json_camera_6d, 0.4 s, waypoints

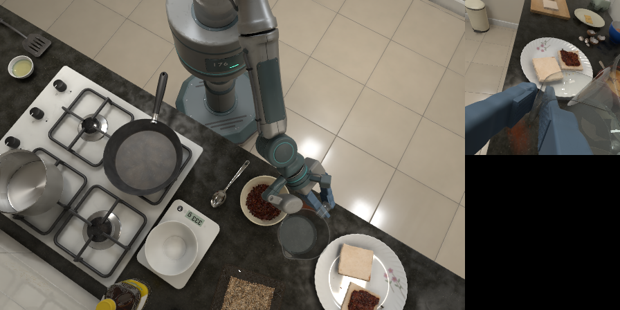R 241 146 888, 58 66 48, -66 72 -20, 9. Camera 1068, 0 -27 -96
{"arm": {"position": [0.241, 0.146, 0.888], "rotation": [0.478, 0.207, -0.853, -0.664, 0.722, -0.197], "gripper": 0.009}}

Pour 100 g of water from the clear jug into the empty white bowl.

{"arm": {"position": [0.190, 0.168, 0.858], "rotation": [0.316, 0.326, -0.891, -0.821, 0.564, -0.085], "gripper": 0.000}}
